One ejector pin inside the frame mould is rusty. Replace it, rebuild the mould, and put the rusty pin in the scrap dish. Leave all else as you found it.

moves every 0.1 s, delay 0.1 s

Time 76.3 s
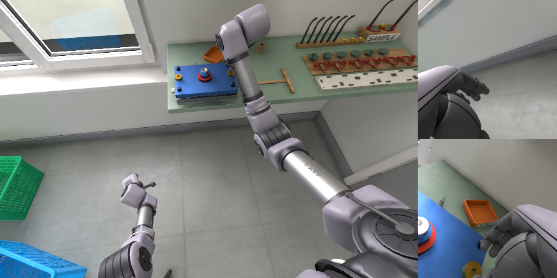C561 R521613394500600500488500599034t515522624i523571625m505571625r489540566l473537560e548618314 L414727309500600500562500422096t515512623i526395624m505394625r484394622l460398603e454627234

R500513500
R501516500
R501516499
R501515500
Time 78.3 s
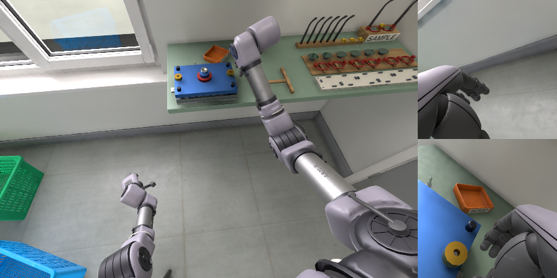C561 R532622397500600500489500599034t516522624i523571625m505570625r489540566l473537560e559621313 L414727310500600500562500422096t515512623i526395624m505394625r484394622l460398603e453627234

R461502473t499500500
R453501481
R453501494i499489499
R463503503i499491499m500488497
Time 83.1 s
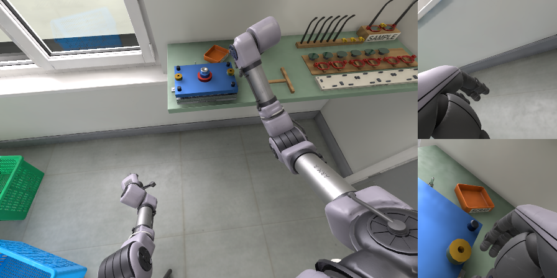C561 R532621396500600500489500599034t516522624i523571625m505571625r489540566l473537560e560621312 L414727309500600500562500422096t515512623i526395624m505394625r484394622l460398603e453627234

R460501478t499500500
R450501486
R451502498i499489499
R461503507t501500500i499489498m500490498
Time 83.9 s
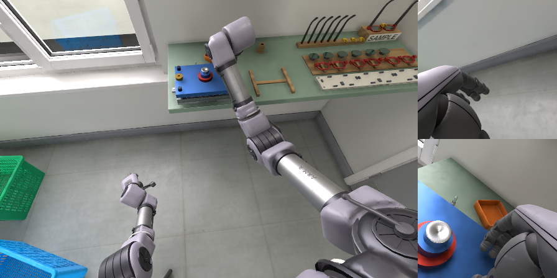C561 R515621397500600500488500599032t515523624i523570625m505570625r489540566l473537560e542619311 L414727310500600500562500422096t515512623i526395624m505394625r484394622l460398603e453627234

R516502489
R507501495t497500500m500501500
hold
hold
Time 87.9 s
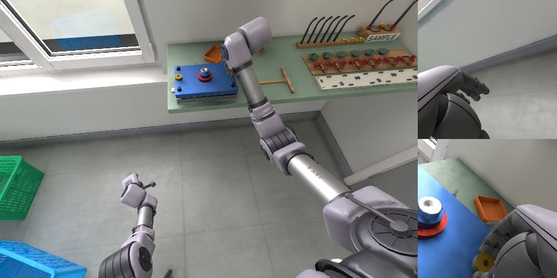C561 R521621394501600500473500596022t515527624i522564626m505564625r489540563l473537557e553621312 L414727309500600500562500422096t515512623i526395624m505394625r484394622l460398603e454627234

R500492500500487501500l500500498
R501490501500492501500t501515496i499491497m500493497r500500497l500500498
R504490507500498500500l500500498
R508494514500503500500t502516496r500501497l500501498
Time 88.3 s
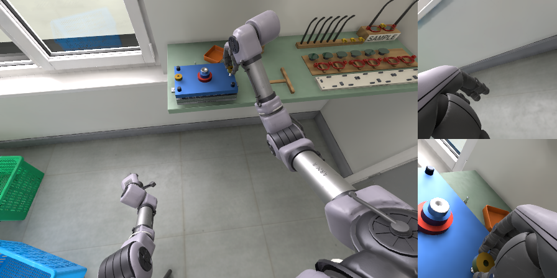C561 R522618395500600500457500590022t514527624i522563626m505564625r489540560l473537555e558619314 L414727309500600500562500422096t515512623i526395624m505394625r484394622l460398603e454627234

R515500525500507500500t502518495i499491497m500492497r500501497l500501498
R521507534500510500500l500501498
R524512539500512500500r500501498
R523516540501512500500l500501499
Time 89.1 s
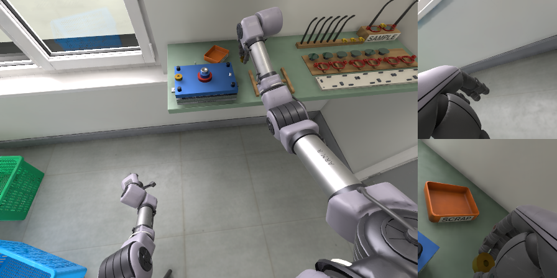C561 R539628423500600499484501599022t514527624i522563625m505564625r488542556l472539552e555604322 L414727309500600500562500422096t515512623i526395624m505394625r484394622l460398603e454627234

R505523510
R501515503
R500509500
hold
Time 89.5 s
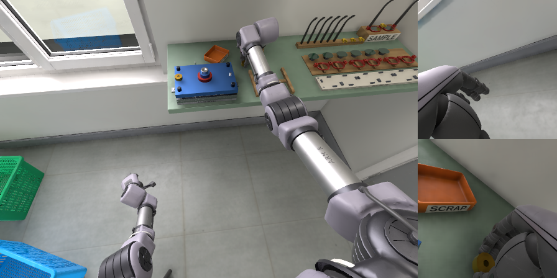C561 R541637427500600499488501599022t514527624i522563625m505564625r488543556l472540551e553600324 L414727309500600500562500422096t515512623i526395624m505394625r484394622l460398603e454627234

hold
R500501500500501500500t501509498i500495499m500496499
Rt500499500i500499500m500499500
Ri500501500m500501500
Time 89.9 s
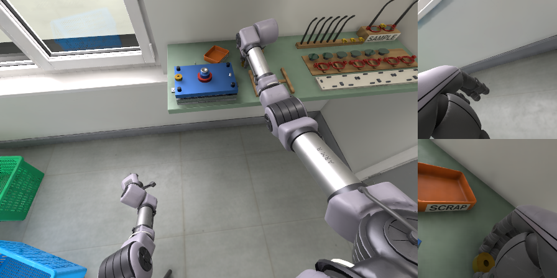C561 R541637427500600500489500599022t514527624i522563626m505564625r488543556l472540551e553601323 L414727309500600500562500422096t515512623i526395624m505394625r484394622l460398603e454627234

hold
Rt500500499i500501500m500501500
R500499500t500499500i500501500m500502500
R500490500t500496500i501506500m500506500
R497479499t501496501i501507500r500498505l500499504
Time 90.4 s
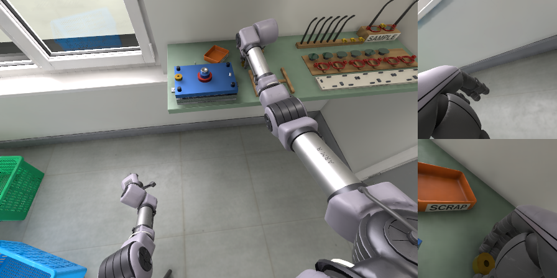C561 R541637427500600500489500599027t514524624i522565626m505566625r488543556l472540551e553601323 L414727309500600500562500422096t515512623i526395624m505394625r484394622l460398603e454627234

R487470493t501498500i500505500r500499505l501497505
R475467486t501501500r500499505l501498506
R465471481r500499505l500499505
R459474478r500499505
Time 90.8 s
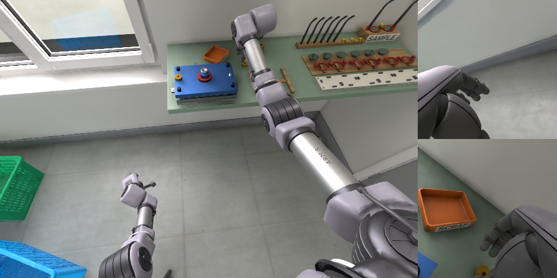C561 R533624423500600500489500599034t515522624i523571626m505571625r488541561l473537556e550601323 L414727309500600500562500422096t515512623i526395624m505394625r484394622l460398603e454627234

R456480476r500499504l500500502
R455483475l500500501
R454486475l500500501
R453487475
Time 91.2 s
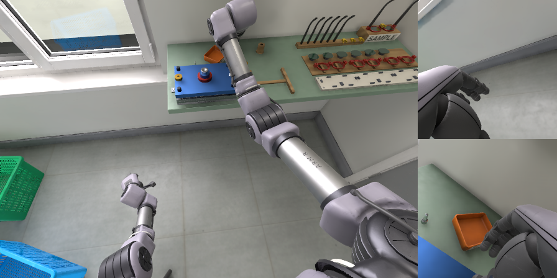C561 R514615412500600500489500599033t515523624i523571626m505571625r489540566l473538559e539603319 L414727309500600500562500422096t515512623i526395624m505394625r484394622l460398603e454627234

R452490475
R453492475
R454495474
R453498474
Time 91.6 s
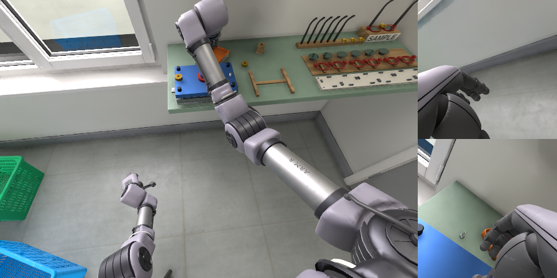C561 R493611401500600500489500599033t515523624i523571626m505571625r489540566l473538559e525604313 L414727309500600500562500422096t515512623i526395624m505394625r484394622l460398603e454627234

R454505475
R456511476
R469520483
R481525490
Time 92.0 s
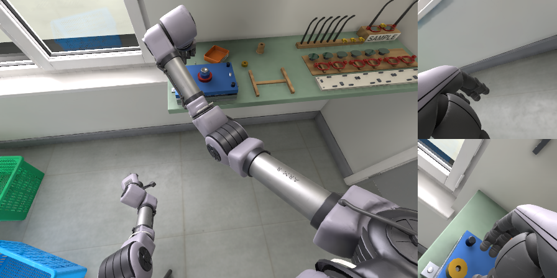C561 R473614390500600500489500599033t515523624i523571626m505571625r489540566l473538559e512604305 L414727309500600500562500422096t515512623i526395624m505394625r484394622l460398603e454627234

R493522496
R498517499
R500508500
hold
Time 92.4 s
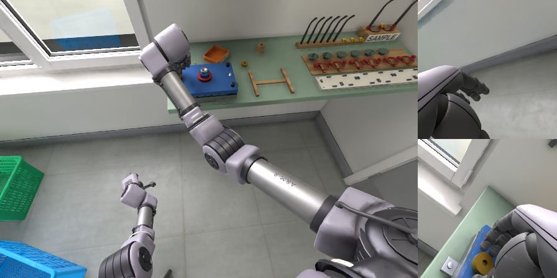C561 R470622388500600500489500599033t515523624i523571626m505571625r489540566l473538559e511608301 L414727309500600500562500422096t515512623i526395624m505394625r484394622l460398603e454627234

R500500501
hold
R499500498
R490500486500499500500
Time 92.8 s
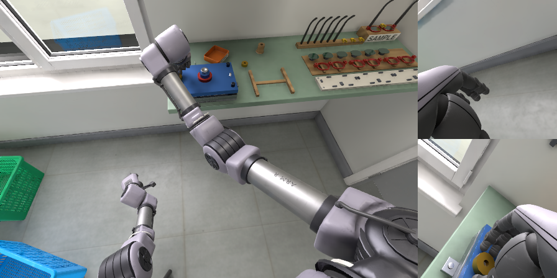C561 R470623388500600500489500599033t515523624i523571626m505571625r489540566l473538559e511608301 L414727309500600500562500422096t515512623i526395624m505394625r484394622l460398603e454627234

R480500477
R474500487
R475501503m500491498
R493499519
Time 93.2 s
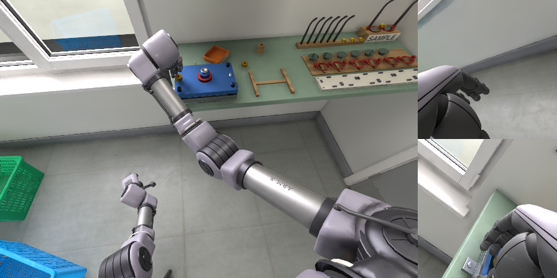C561 R462623383500600500488500599034t515523624i523571626m505572626r489540566l473538559e507608297 L414727309500600500562500422096t515512623i526395624m505394625r484394622l460398603e454627235

R516499528m500499500
R536499526
R545500517
R545501505
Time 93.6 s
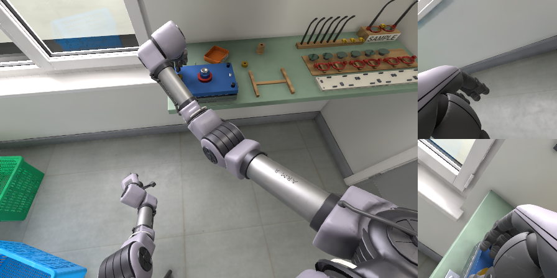C561 R469622392499600499487500599037t524518625i523571626m505569625r489540566l473538559e510603303 L414726310500600500562500422096t515512623i526395624m505394625r484394622l460398603e454627234

R540500496t489511499m500501500
R513499484
R484500473t499502500
R461501472
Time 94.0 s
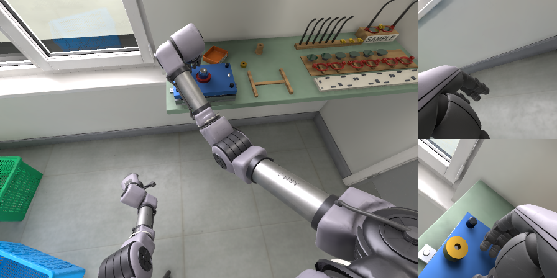C561 R479622389500600500488500599032t514524624i523571626m505571625r489540566l473538559e516612302 L414727310500600500562500422096t515512623i526395624m505394625r484394622l460398603e453627234

R453501480t501499500
R454501493i499490499
R464502503i499491498m500489498
R490501516i500498500m500493499
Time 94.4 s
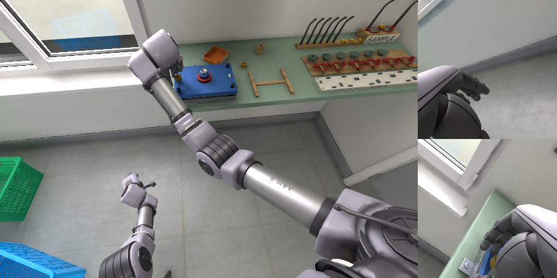C561 R462622383501600500488500599035t515523624i523571626m505573626r489540566l473538559e507608297 L414727310500600500562500422096t515512623i526395624m505394625r484394622l460398603e454627234

R516499527m500498500
R537499527i500502500m500501500
R546499517i500501500m500501500
R544501501
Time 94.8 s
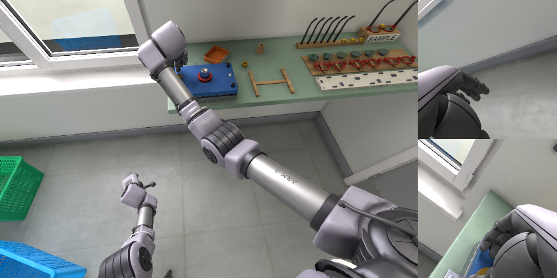C561 R469622392499600499487501599039t523516625i523570625m505570625r489540566l473538559e510603303 L414726310500600500562500422096t515512623i526395624m505394625r484394622l460398603e454627234

R538501491t494512499
R511500481t497506499
R484500474t499502500
R461501477t499500500
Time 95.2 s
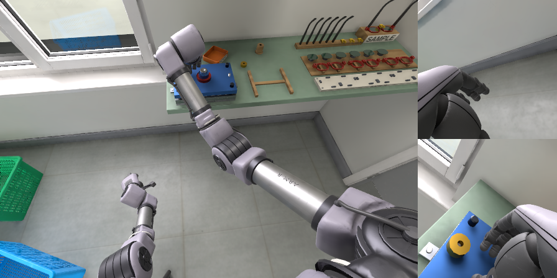C561 R479622387500600500488500599033t515523624i523571626m505571625r489540566l473538559e516613302 L414727310500600500562500422096t515512623i526395624m505394625r484394622l460398603e453627234

R452500487
R452501498i499489499
R462502506i499491498m500491498
R490501518i500498499m500495499
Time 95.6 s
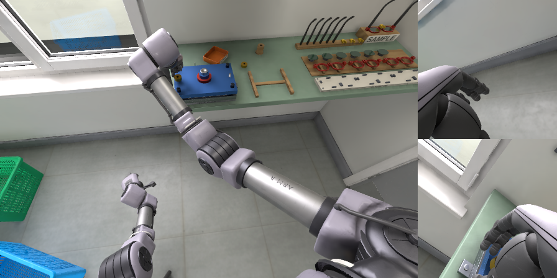C561 R462622384501600500488500599034t515523624i523571626m505573625r489540566l473538559e507607297 L414726310500600500562500422096t515512623i526395624m505394625r484394622l460398603e454627234

R517499527m500499500
R538499525i500502501
R546500513
R546501498
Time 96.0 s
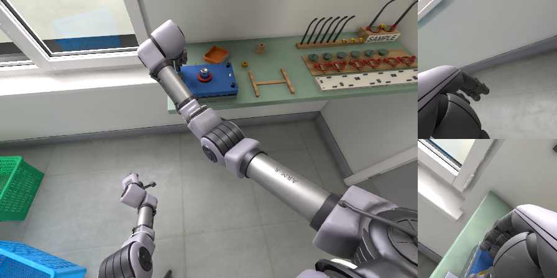C561 R468622393499600500487500599036t524519625i523571625m505569625r489540566l473538559e510602303 L414726310500600500562500422096t515512623i526395624m505394625r484394622l460398603e454627234

R542501490t489508499
R514500482t495508499
R484500475t499502500
R460501477
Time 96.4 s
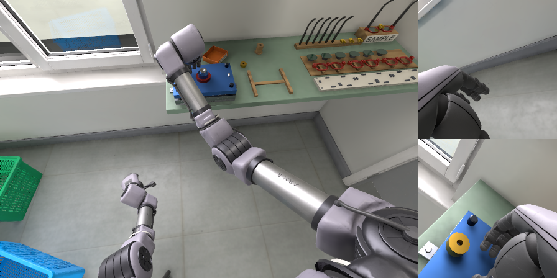C561 R479622387500600500488500599033t515523624i523571626m505570625r489540566l473538559e516613302 L415727310500600500562500422096t515512623i526395624m505394625r484394622l460398603e453627234

R452501486
R453501498i499489499
R462502507i499491499m500490498
R490501519i500498500
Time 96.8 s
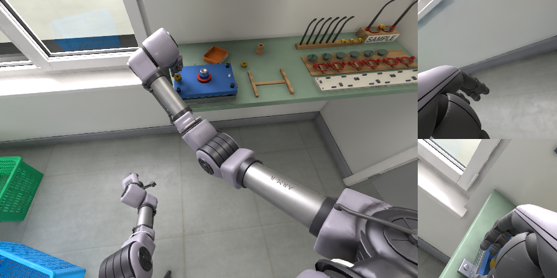C561 R462622384501600500488500599034t515523624i523571626m505573626r489540566l473538559e507607297 L414727310500600500562500422096t515512623i526395624m505394625r484394622l460398603e454627234

R516499527m500499500
R538498524i500501500
R546500512
R545502498m500501500
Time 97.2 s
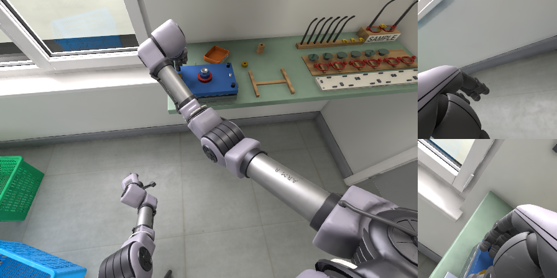C561 R469621393499600500487500599037t525519625i523570626m505570625r489540566l473538559e510602303 L414726310500600500562500422096t515512623i526395624m505394625r484394622l460398603e454627234

R540501490t486510499
R515499482
R485500475t499502500
R460501477t501500500
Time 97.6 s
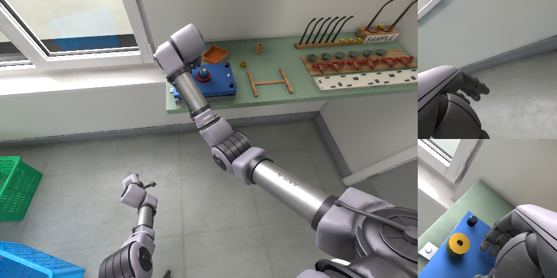C561 R479621387500600500488500599032t513524624i523571625m505571625r489540566l473538559e516613302 L414727310500600500562500422096t515512623i526395624m505394625r484394622l460398603e453627234

R451501486
R453501498t501499500i499489499
R463502507i499491499m500490499
R489501519i500498500m500494499
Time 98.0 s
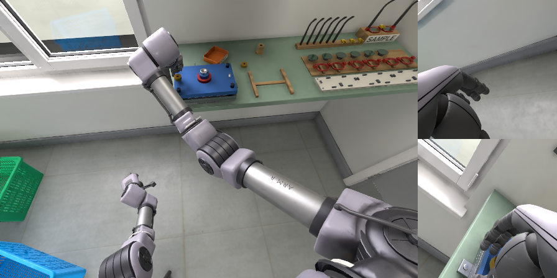C561 R462622384501600500488500599034t515523624i523571626m505573626r489540566l473538559e507607297 L414727310500600500562500422096t515512623i526395624m505394625r484394622l460398603e454627234

R516499526m500499500
R538499524i500502500
R546500513
R545502498
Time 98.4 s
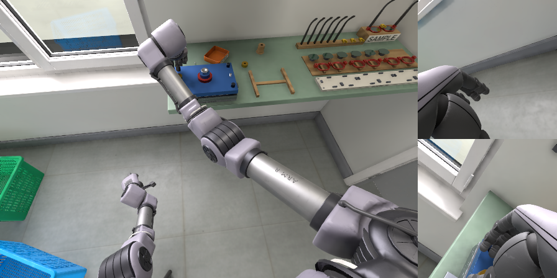C561 R469621393499600500488500599038t525518625i523570625m505570625r489540566l473538559e510602303 L414726310500600500562500422096t515512623i526395624m505394625r484394622l460398603e454627234

R541502490t487510499
R513499482t495508499
R484499475t499502500
R460501476t501500500
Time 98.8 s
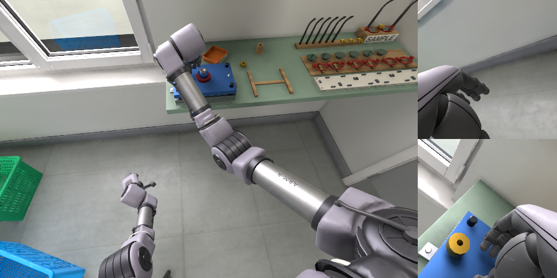C561 R479621387500600500488500599033t513523624i523571625m505571625r489540566l473538559e516613302 L414727310500600500562500422096t515512623i526395624m505394625r484394622l460398603e453627234

R453501487
R453501498i499489499
R462502507i499491499m500490498
R490501518i500498500
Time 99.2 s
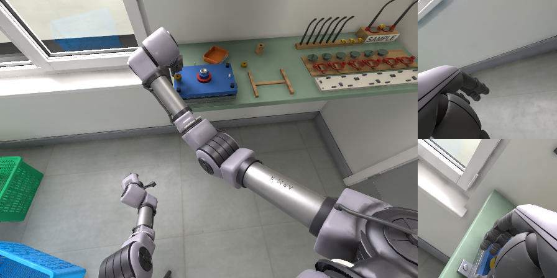C561 R462622384501600500488500599034t515523624i523571625m505573626r489540566l473538559e507607297 L414727310500600500562500422096t515512623i526395624m505394625r484394622l460398603e454627234

R515499524m500499500
R528499513
R527500494i500501500
R516502490
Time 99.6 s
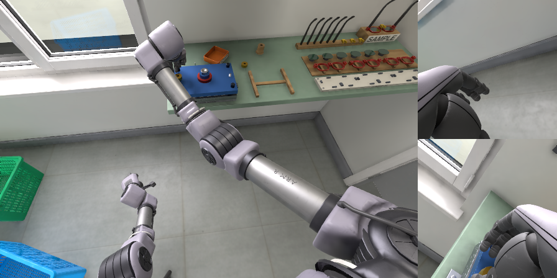C561 R467621390500600500488500599033t518523624i523570625m505570625r489540566l473538559e508603302 L414727310500600500562500422096t515512623i526395624m505394625r484394622l460398603e453627234

R507502496
hold
hold
hold
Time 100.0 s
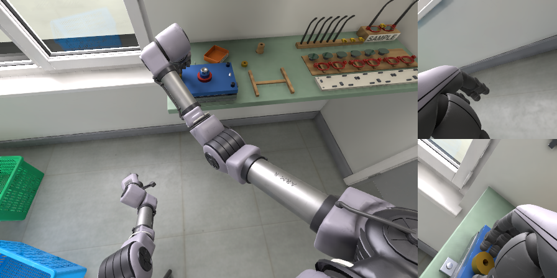C561 R470622389500600500488500599033t515523624i523571625m505570626r489540566l473538559e511608301 L414727310500600500562500422096t515512623i526395624m505394625r484394622l460398603e453627234

hold
hold
R500499500
R494499493
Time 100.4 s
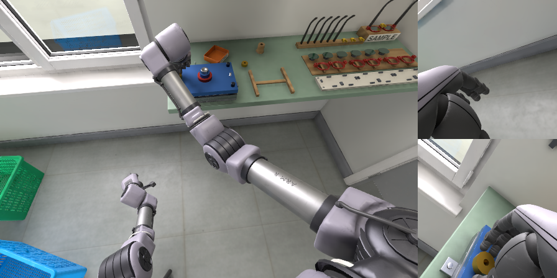C561 R470622388500600500488500599033t515523624i523571625m505570626r489540566l473538559e511608301 L414727309500600500562500422096t515512623i526395624m505394625r484394622l460398603e454627234

R485500481
R477501483
R471501498
R482500514m500493498
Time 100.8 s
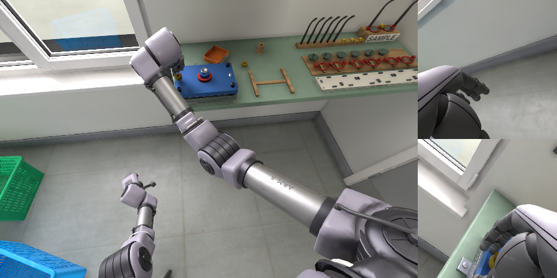C561 R463622384500600500488500599035t515523624i523571625m505573626r489540566l473538559e507608298 L414727309500600500562500422096t515512623i526395624m505394625r484394622l460398603e454627234

R504499525m500498499
R527499526m500500499
R544500519m500501500
R545501504
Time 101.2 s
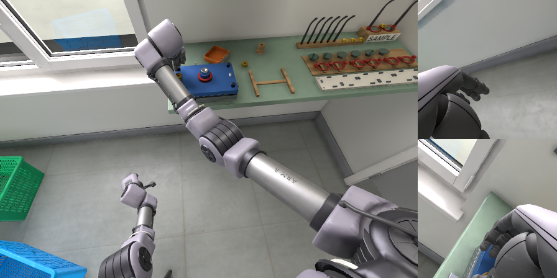C561 R467621393500600500488500599035t520521625i523571625m505570625r489540566l473538559e509601303 L414727310500600500562500422096t515512623i526395624m505394625r484394622l460398603e454627234

R546501494t492503500
R531500487t490511499
R500499477t496504499
R471500474t498501500
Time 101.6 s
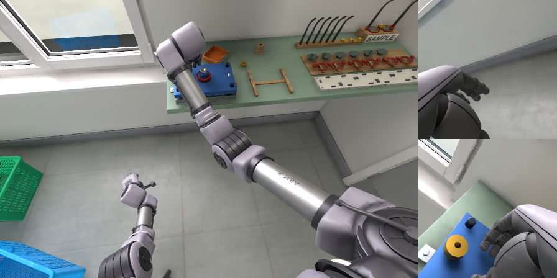C561 R481621389500600500488500599033t516523625i523571625m505571625r489540566l473538559e516612303 L415727310500600500562500422096t515512623i526395624m505394625r484394622l460398603e453627234

R453501480
R451501493
R456502503i499488499
R478502513m500491499
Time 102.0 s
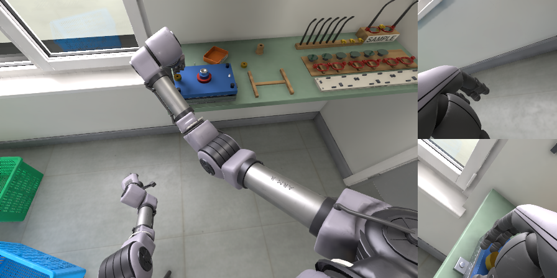C561 R463621384501600500488500599035t515523625i523572626m505574626r489540566l473538559e507608297 L414726310500600500562500422096t515512623i526395624m505394625r484394622l460398603e454627234

R504500524i500499500m500498500
R528499527
R544499519i500501500m500501500
R545500504
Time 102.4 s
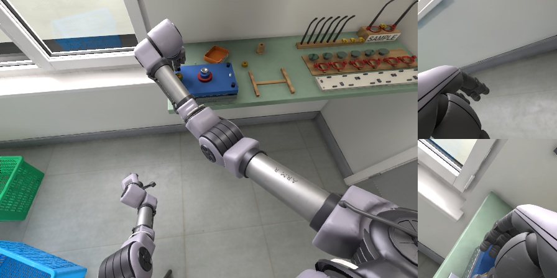C561 R467621393500600500488500599034t520521625i523570625m505570625r489540566l473538559e508601303 L414727310500600500562500422096t515512623i526395624m505394625r484394622l460398603e454627234

R546502494t490504499
R529501486t491513498
R498499477t498503499
R476500482t500501500
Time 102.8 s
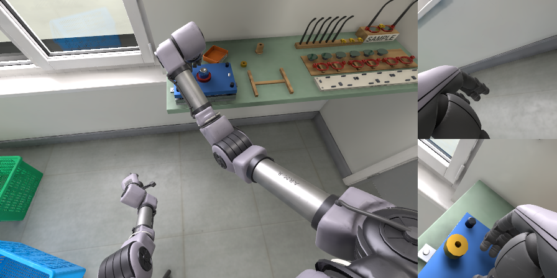C561 R480621389500600500488500599032t514524624i523571625m505571625r489540566l473538559e516612303 L415727310500600500562500422096t515512623i526395624m505394625r484394622l460398603e453627234

R469501500t502499500
R477500511
R490500507
hold
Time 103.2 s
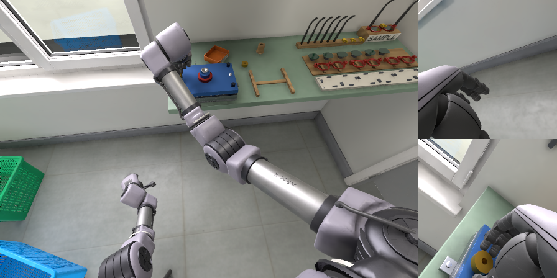C561 R471621388500600500488500599033t515523624i523571625m505571625r489540566l473538559e511608301 L414727310500600500562500422096t515512623i526395624m505394625r484394622l460398603e454627234

hold
hold
hold
hold
